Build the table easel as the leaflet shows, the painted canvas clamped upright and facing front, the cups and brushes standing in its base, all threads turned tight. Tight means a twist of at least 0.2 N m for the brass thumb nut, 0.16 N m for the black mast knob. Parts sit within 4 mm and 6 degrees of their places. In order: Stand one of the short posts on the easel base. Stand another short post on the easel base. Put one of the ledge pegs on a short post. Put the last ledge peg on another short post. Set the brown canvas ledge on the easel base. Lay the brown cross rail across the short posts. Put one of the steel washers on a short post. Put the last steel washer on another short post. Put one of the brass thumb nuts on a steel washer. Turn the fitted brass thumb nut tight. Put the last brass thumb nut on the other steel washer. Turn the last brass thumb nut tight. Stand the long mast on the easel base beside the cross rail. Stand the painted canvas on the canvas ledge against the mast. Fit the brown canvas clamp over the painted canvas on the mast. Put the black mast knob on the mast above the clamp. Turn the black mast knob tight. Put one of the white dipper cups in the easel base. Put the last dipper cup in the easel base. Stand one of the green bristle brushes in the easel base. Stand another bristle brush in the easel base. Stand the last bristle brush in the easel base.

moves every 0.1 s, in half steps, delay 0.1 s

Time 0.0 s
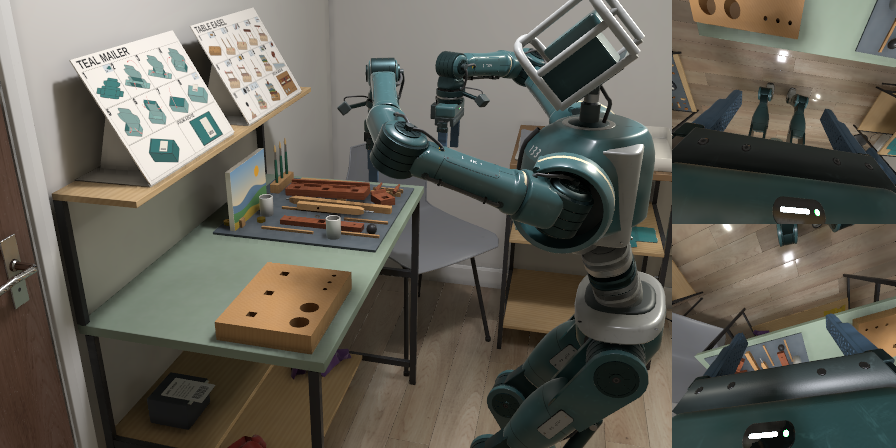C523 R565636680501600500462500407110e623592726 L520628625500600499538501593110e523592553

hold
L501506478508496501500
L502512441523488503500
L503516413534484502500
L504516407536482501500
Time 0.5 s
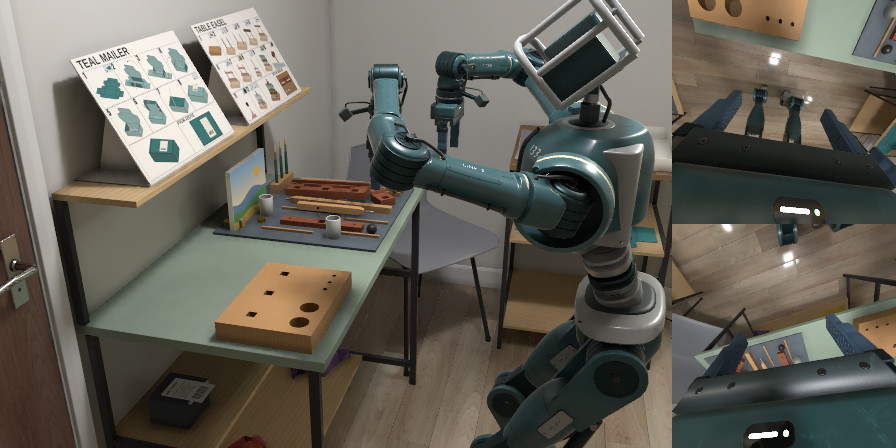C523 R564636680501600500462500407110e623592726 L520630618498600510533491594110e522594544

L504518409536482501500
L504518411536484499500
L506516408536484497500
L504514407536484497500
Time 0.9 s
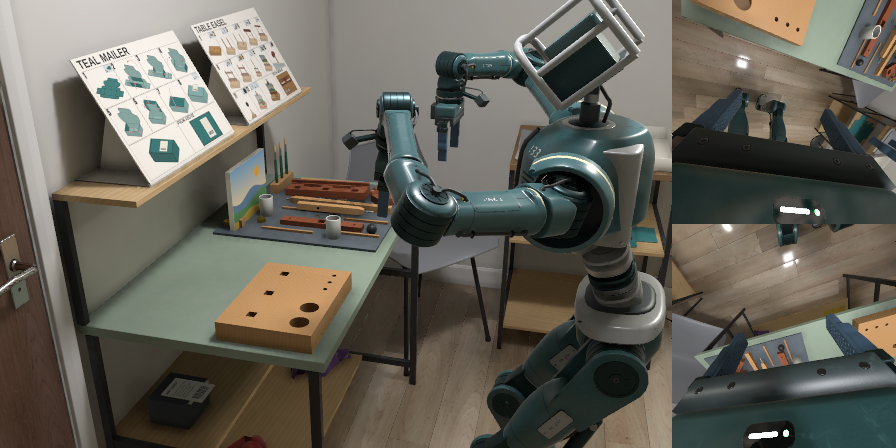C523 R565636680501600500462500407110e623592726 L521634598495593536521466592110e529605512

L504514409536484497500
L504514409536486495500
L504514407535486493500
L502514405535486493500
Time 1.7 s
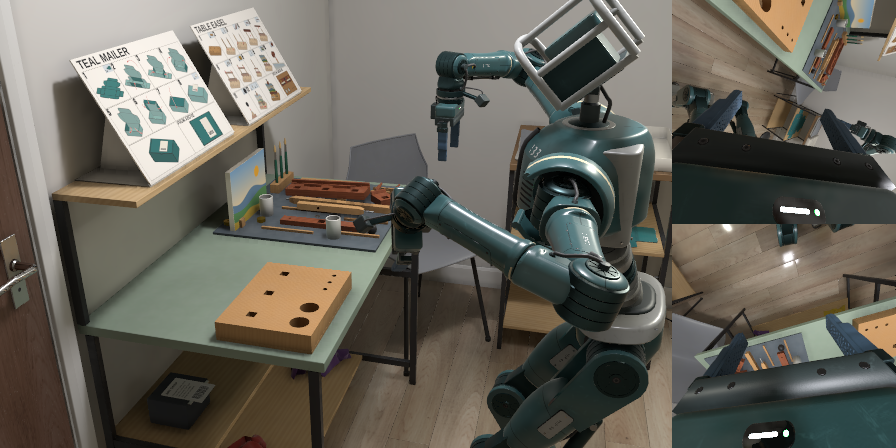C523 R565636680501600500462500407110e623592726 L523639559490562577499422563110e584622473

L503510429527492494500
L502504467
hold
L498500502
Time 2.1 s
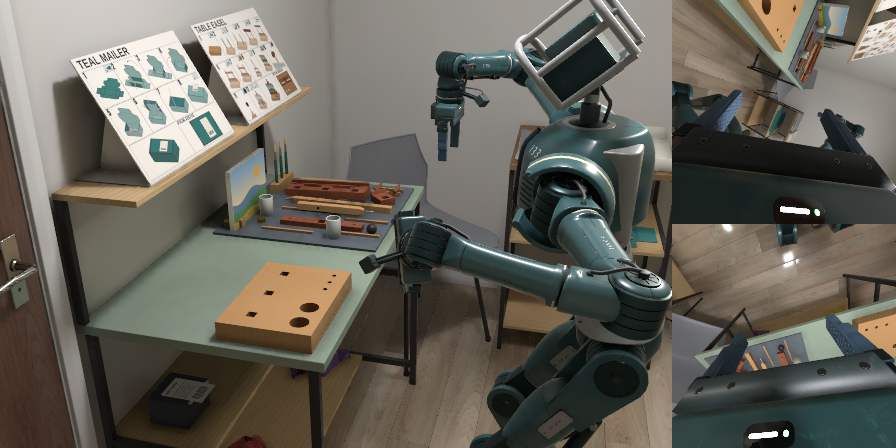C523 R565636680501600500462500407110e623592726 L523641547488549586494413549110e599625473

hold
hold
B501500500
B507501501
B518502503
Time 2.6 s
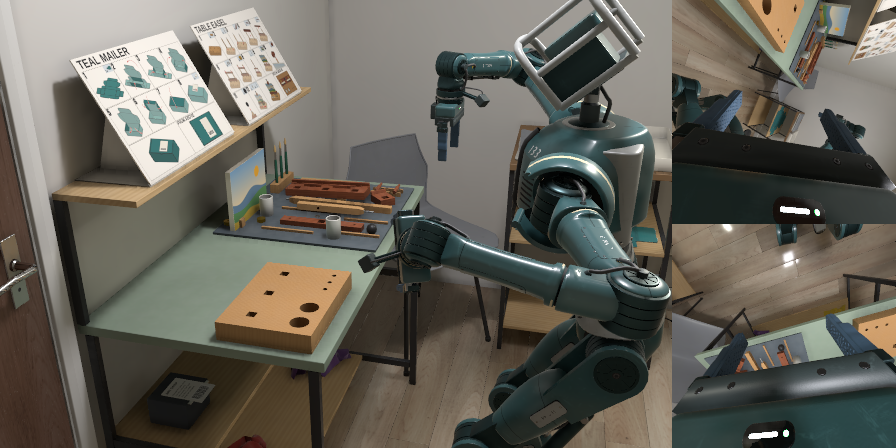C523 R564636680501600500462500407110e622592726 L523641547488550586494413550110e599625473

B531503506
B543504508
B552506509
B559507510
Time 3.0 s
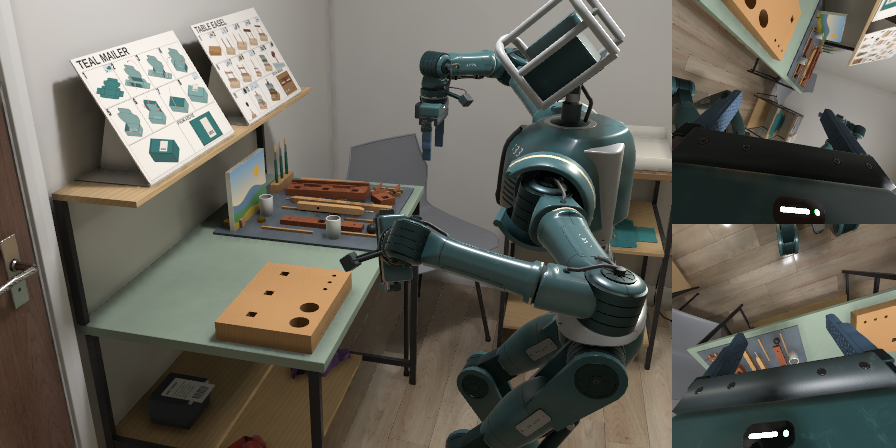C523 R552636682500600500464500407110e609592730 L513641549487550586493413550110e589625475

B563507511
B565507511
B565507511
B562507511
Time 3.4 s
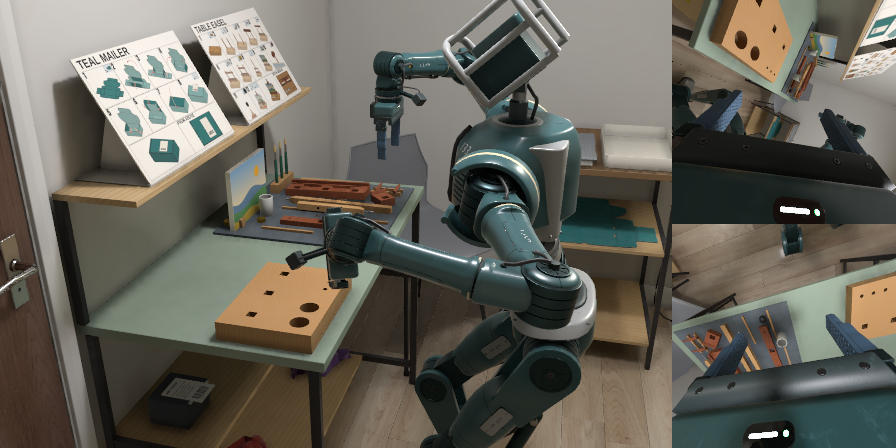C523 R524636687501600500466500406110e580592736 L489641553484550585491413549110e568625481

B557507510
B549506509
B540504507
B529503505
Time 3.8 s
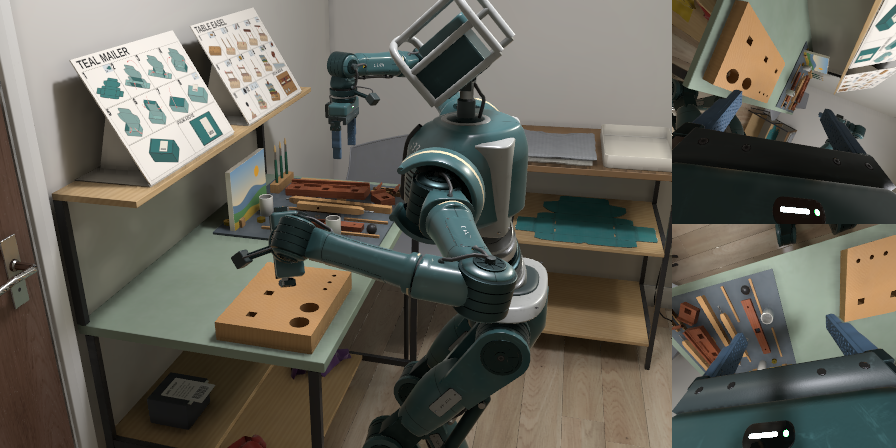C523 R497636690501600500469500405110e552592741 L466641555482550585490413549110e547625486

B517502503
hold
hold
hold
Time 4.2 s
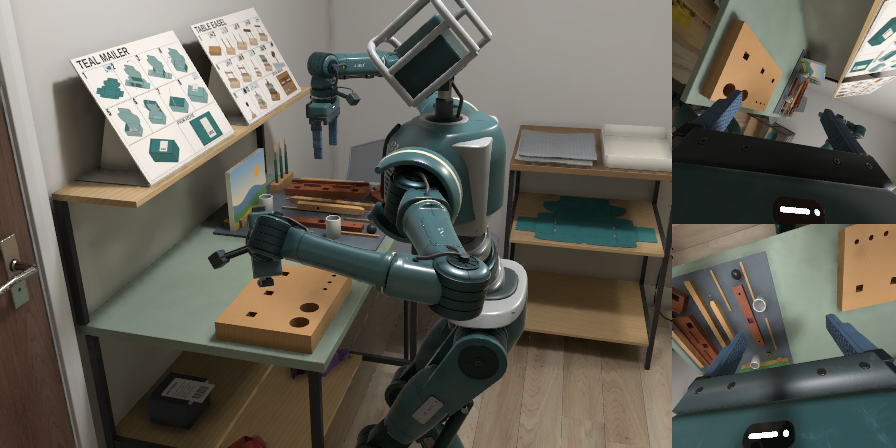C523 R488636691501600500470500405110e542592743 L458641556481550584489413549110e540625488

hold
hold
hold
hold
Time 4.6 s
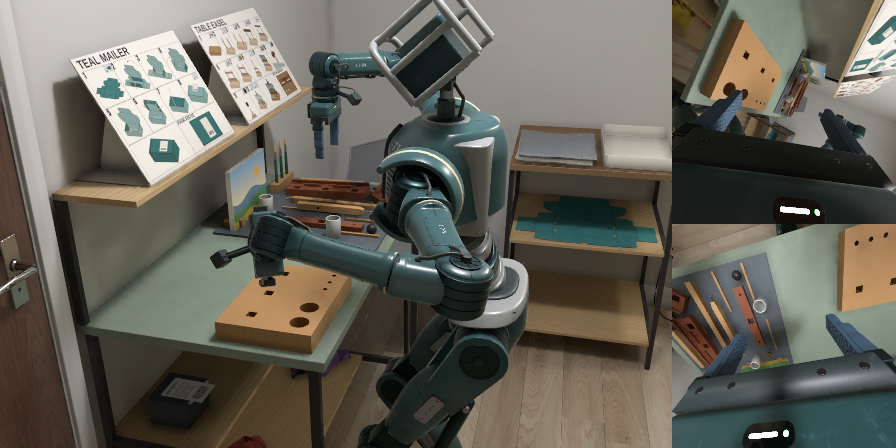C523 R489636691501600500470500405110e543592743 L459641556481550584489413549110e541625487

R497514508494514501460
R494528515488530504460
R494534519486536504460
R492532519488536504460
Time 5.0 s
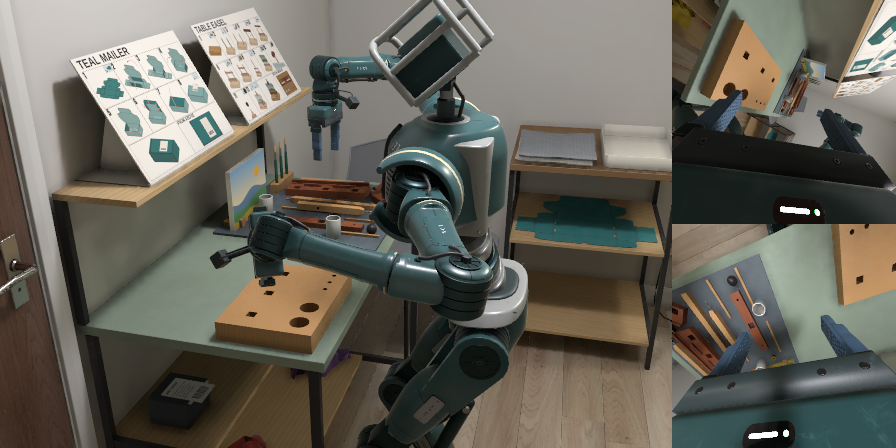C523 R488640693499600495457495410093e545594744 L459641556481550584489413549110e541625488

R492532517488536504460
R492532517486538504460
R494532519486538504465
R494532519488536504500
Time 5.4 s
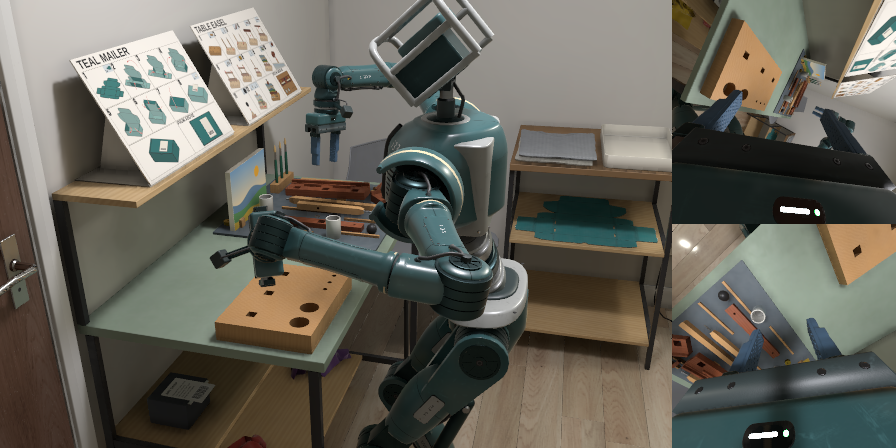C523 R487646697494599487435486425057e550600747 L459641556481550584489413549110e541625488

R494530519488536502500
R492528519488536502500e529516508
R492528519488536504500e529516506
R492528519488536504500e529518506
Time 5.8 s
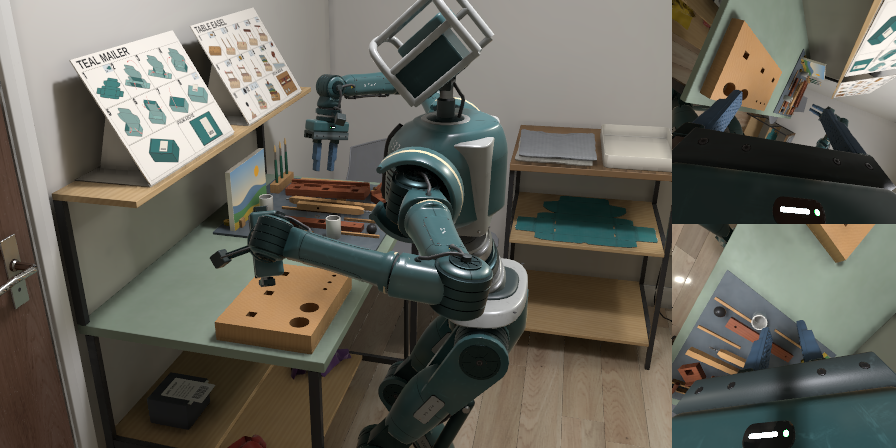C523 R485653701488597481418479447036e556605749 L459641556481550584489413549110e541625488

R494528519488536504500
R495528521488538504500
R495528521488538504500
R495526521488536504500
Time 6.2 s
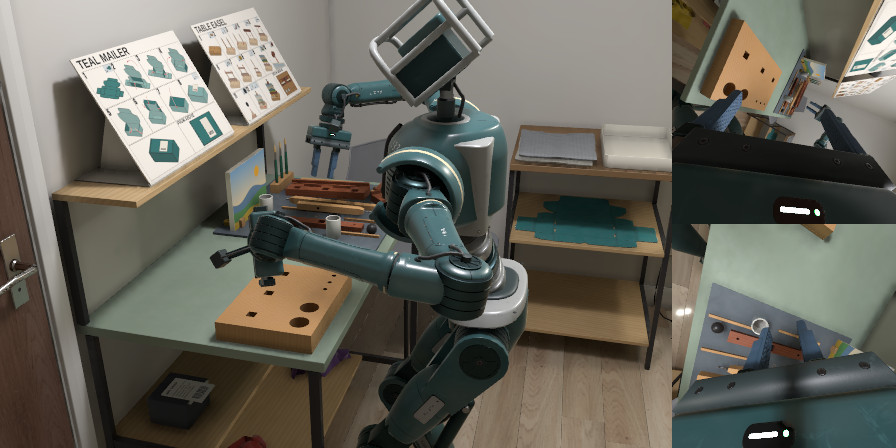C523 R484659705479595477407473473036e562609751 L459641556481550584489413549110e541625488

R495526521488536504500
R497526523488536504500
R497528525488538502500
R497526525490538501500
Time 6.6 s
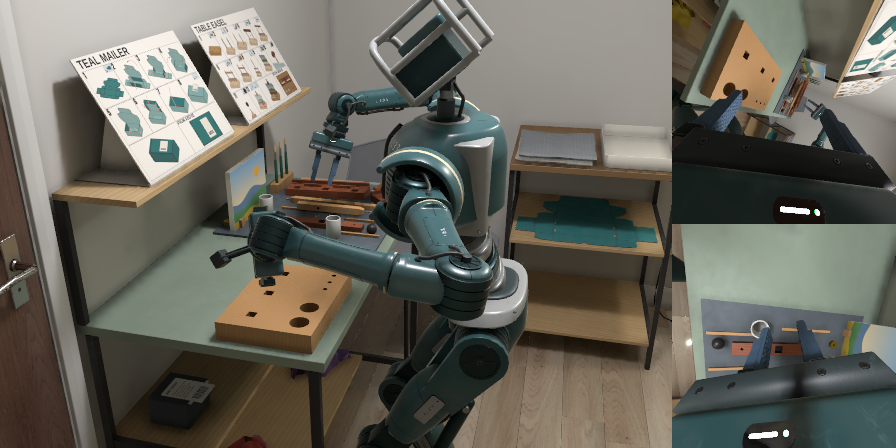C523 R483665710471592475405470501036e569613751 L459641556481550584489413549110e541625488

R499526524490536503500
R499524524490536503500
R501524526488538504500
R501524526488538504500
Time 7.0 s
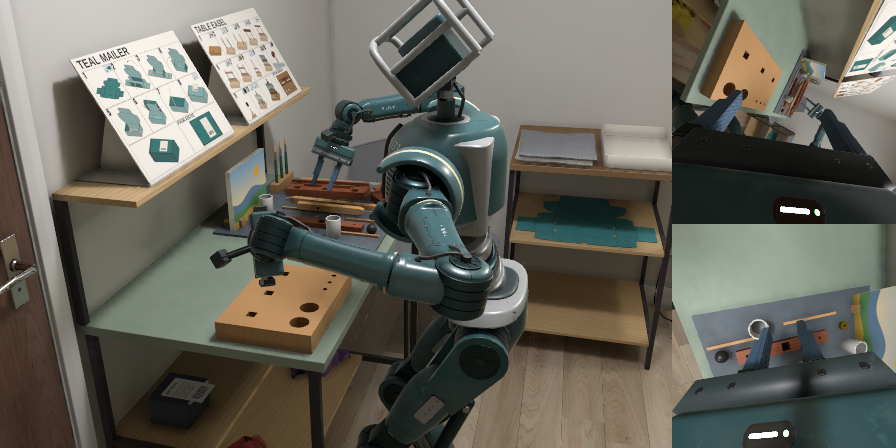C523 R483670715463590478409470529036e574617751 L459641556481550584489413549110e541625488

R501524526490536501500
R502524528490536501500
R504524530490538503500
R506524529490538503500
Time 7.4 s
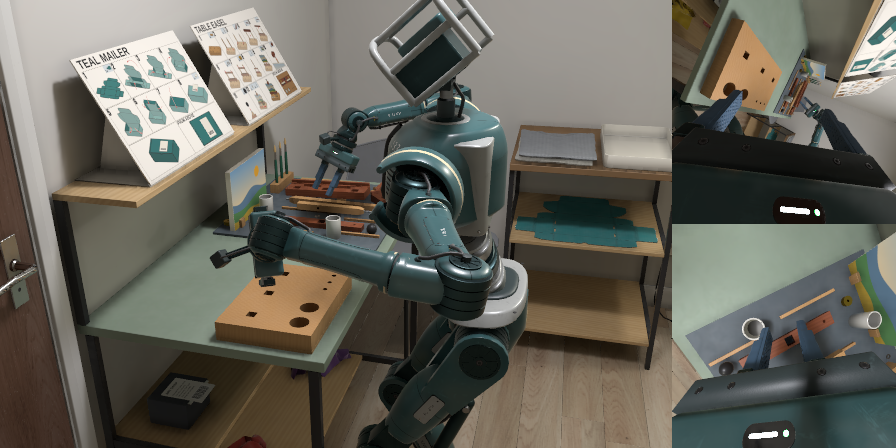C523 R483675721456588482421472555036e580619750 L459641556481550584489413549110e541625488

R506522529490536503500
R508522531488536504500
R510522533488538504500
R512522533490538503500
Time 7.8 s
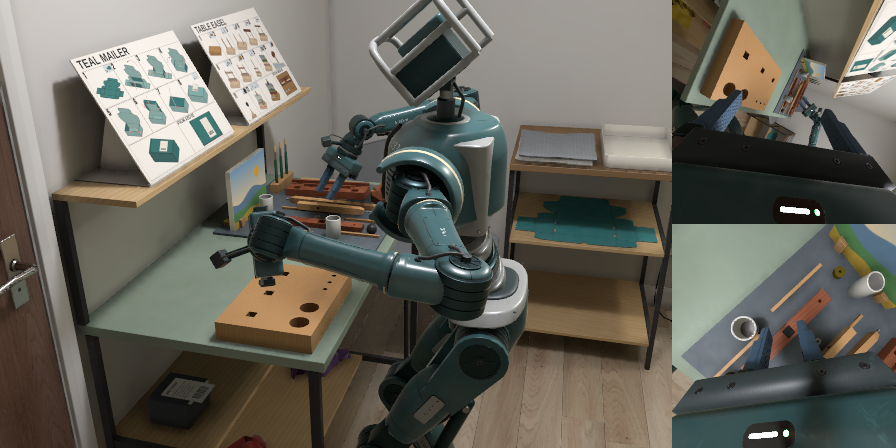C523 R485680727449585488440475576036e585621749 L459641556481550584489413549110e541625488

R512520533490536503500
R515518534488536504500e525510489
R517518536488538504500e527514488
R519516536490538503500
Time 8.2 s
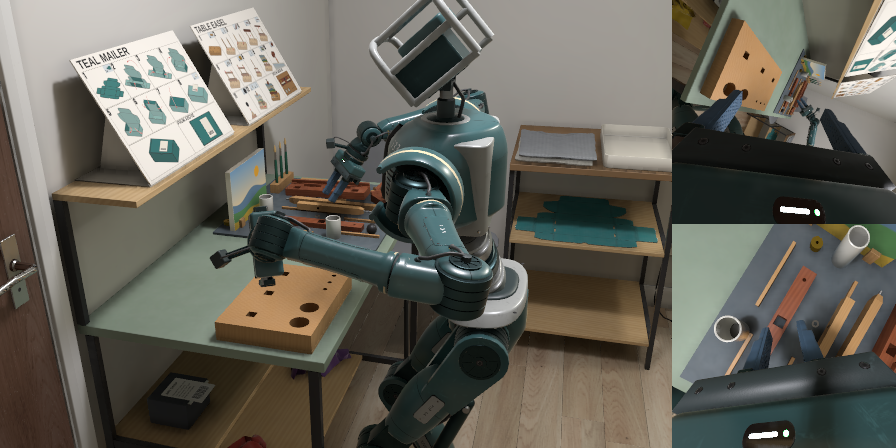C523 R488684734445583496464481591036e590622747 L459641556481550584489413549110e541625488

R521516534490536501500
R525516533488536502500
R527514535488538504500
R531512536490538503500
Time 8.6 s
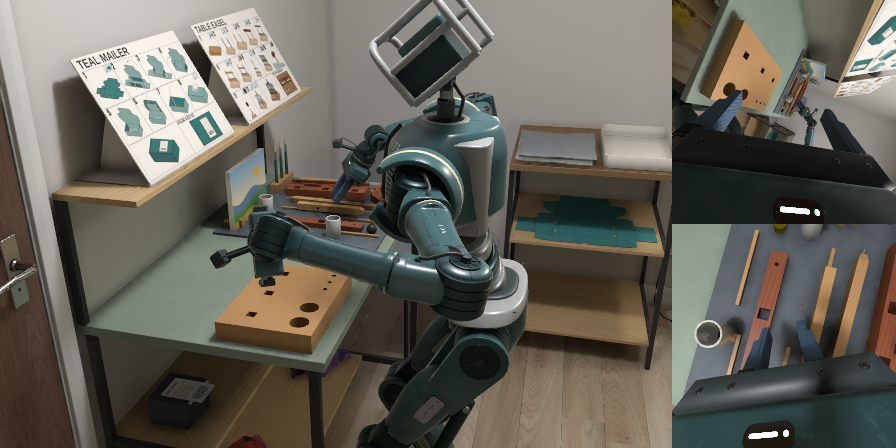C523 R493687741444583504491488599036e596624745 L459641556481550584489413549110e541625488

R535510534490536503500
R538508531490536503500e536514479
R538504525490532503500e535518477
R531502522492526501500
